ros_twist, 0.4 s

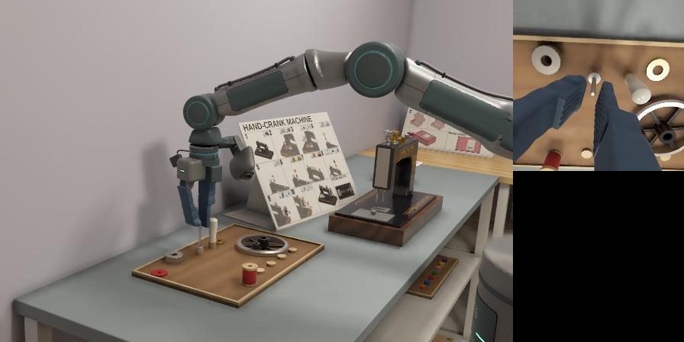R 750 -158 86, -1 0 -100, -61 -79 0, 15. Base. Camera 498 1157 521, 10 -97 -23, -99 -11 5

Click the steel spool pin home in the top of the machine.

twist: {linear: {x: 0.000, y: 0.002, z: -0.078}, angular: {x: 0.00, y: 0.00, z: 0.00}}
gripper: {position: 0.015}
cmd_vel: {linear: {x: 0.000, y: 0.000}, angular: {z: 0.000}}
